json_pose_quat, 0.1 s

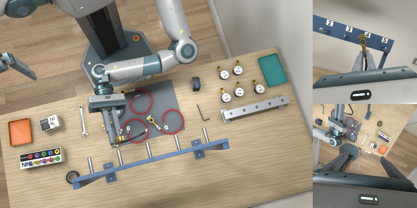R 382 -358 1383, 0 0 -100, 0 -100 0, 128. L 636 -196 1199, 96 -24 17, -29 -86 42, 13. Base. Camera 738 -94 2051, -16 9 -98, 50 86 0
{"right": {"position": [0.382, -0.358, 1.383], "rotation": [0.001, -1.000, 0.000, 0.001], "gripper": 0.128}, "left": {"position": [0.636, -0.196, 1.199], "rotation": [0.258, 0.643, 0.062, 0.719], "gripper": 0.013}, "base": [0.000, 0.000, 0.000]}

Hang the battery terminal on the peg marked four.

{"left": {"position": [0.641, -0.209, 1.200], "rotation": [0.259, 0.643, 0.059, 0.718], "gripper": 0.000}}
